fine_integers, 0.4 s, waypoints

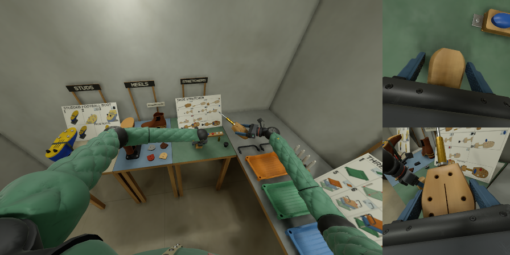R 888 -242 185, 39 88 -27, 91 -40 0, 88. L 846 49 25, 41 10 -90, 24 -97 0, 80. Base. Camera 150 9 823, 74 11 -67, 14 -99 0
88783,-24200,18472,-17497,-11375,-13216,8763,84557,4866,2525,-29931,-3620,-6697,7982,0,0,0

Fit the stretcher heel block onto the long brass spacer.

88739,-24145,18622,-17464,-11359,-13246,7771,84564,4887,2607,-29959,-3562,-6841,3982,-7,1,5
